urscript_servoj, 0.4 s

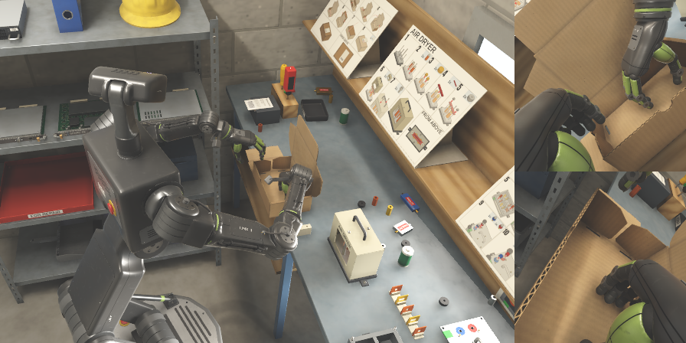R joints 58 21 -63 72 74 -58 -28, 556 -29 867, 1 0 -100, 40 91 0, 56, tips 15 13 124, 21 86 125, 4 82 125, -12 85 122, -28 87 109. L joints 31 37 -34 117 37 -65 18, 505 124 958, 24 -14 -96, -83 48 -28, 60, tips 15 -9 124, 22 -85 126, 4 -84 125, -13 -85 122, -27 -87 109. Torso joints 456. Base. Camera -280 -985 2121, 44 60 -67, 83 -56 4
servoj([1.0063, 0.3737, -1.1063, 1.2562, 1.2841, -1.0177, -0.4847]) # right
rq_move(107) # right
set_thumb([0.015, 0.013, 0.124]) # right
set_index([0.021, 0.086, 0.125]) # right
set_middle([0.004, 0.082, 0.125]) # right
set_ring([-0.012, 0.085, 0.122]) # right
set_little([-0.028, 0.087, 0.109]) # right
servoj([0.5417, 0.6543, -0.5912, 2.0407, 0.6534, -1.1263, 0.3117]) # left
rq_move(95) # left
set_thumb([0.015, -0.009, 0.124]) # left
set_index([0.022, -0.085, 0.126]) # left
set_middle([0.004, -0.084, 0.125]) # left
set_ring([-0.013, -0.085, 0.122]) # left
set_little([-0.027, -0.087, 0.109]) # left
set_torso([0.456])
set_base([0.000, 0.000, 0.0000])

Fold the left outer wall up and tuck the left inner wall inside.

servoj([0.9819, 0.3747, -1.1134, 1.2392, 1.2828, -1.0002, -0.5070]) # right
rq_move(101) # right
set_thumb([0.016, 0.012, 0.124]) # right
set_index([0.021, 0.083, 0.126]) # right
set_middle([0.004, 0.084, 0.125]) # right
servoj([0.5411, 0.6542, -0.5909, 2.0383, 0.6539, -1.1232, 0.3102]) # left
set_index([0.021, -0.084, 0.125]) # left
set_base([0.000, 0.000, 0.0002])
